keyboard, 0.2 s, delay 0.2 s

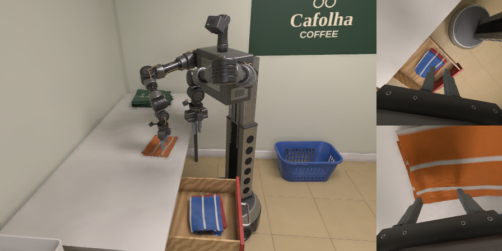R -190 872 1430, -1 100 0, 15 0 99, 81. L 16 651 1192, 0 100 1, 90 0 43, 20. Base. Camera 1723, -2 46 89, 100 4 0

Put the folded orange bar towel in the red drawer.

R> a14 r7 s7 i2 x12
